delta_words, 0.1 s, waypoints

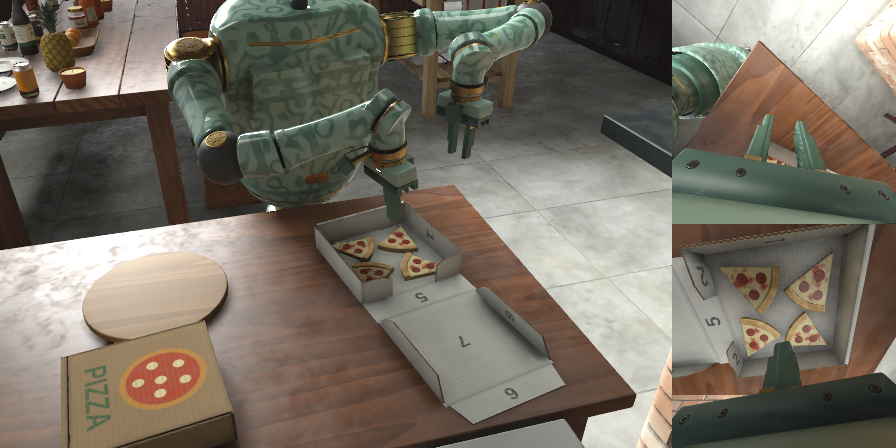R 93 603 1014, 9 99 9, -51 -3 86, 0. L 253 570 1217, -3 100 0, 67 2 -74, 28. Base. Camera 718, -2 53 85, 100 3 0

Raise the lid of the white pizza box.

R left 12 up 1 near 23 tipaway 3 cw 12 tipright 3 L left 24 down 2 near 12 tipnear 1 cw 1 tipleft 1 B500500500
